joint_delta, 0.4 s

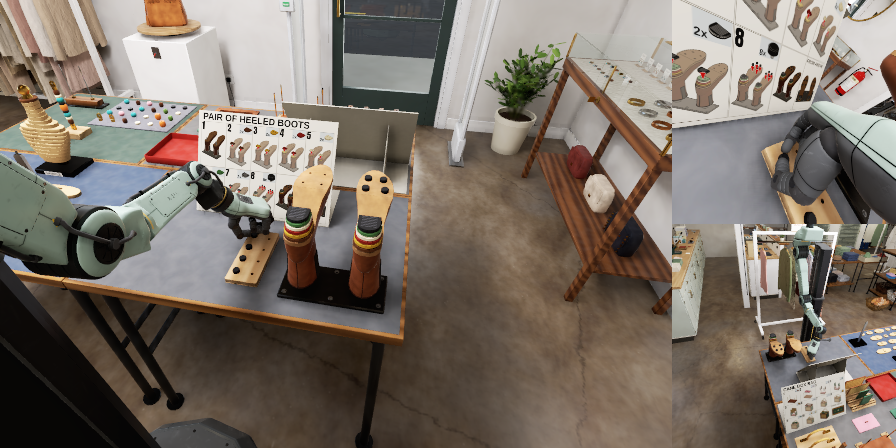R joints -105 20 57 -35 -60 70, 18 586 22, 0 0 -100, 67 74 0, 4, tips 22 37 129, 25 68 132, 8 53 77, -13 51 68. Torso joints 800. Base. Camera 500 -42 714, -27 71 -65, 93 36 1

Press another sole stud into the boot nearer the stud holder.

R501485571517454463496t501510496i502491495m500500500r499501499 B500500500
